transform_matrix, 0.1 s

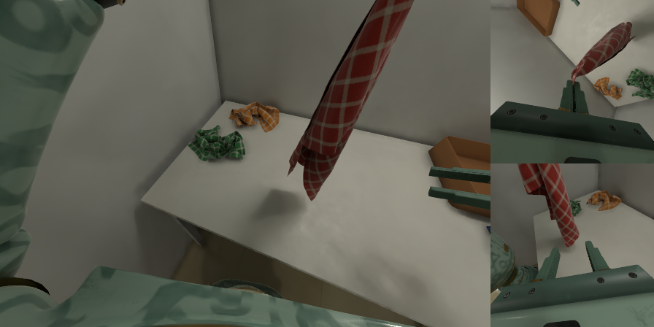R 380 -349 268, 41 80 -44, 89 -46 0, 50. L 463 -116 611, 40 -44 -80, -9 86 -51, 2. Base. Head 9 52. Camera 147 11 551, 61 9 -78, 15 -99 0
right matrix: 0.206 0.887 0.413 0.380 0.390 -0.462 0.797 -0.349 0.898 -0.003 -0.441 0.268; gripper: 0.050
left matrix: -0.911 -0.091 0.402 0.463 -0.278 0.855 -0.437 -0.116 -0.304 -0.510 -0.805 0.611; gripper: 0.002
base: 0.000 0.000 0.000
head: 0.151 0.900

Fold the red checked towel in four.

right matrix: 0.209 0.883 0.420 0.379 0.395 -0.469 0.790 -0.343 0.894 0.001 -0.447 0.262
left matrix: -0.891 -0.194 0.410 0.468 -0.383 0.805 -0.452 -0.118 -0.243 -0.560 -0.792 0.611; gripper: 0.000
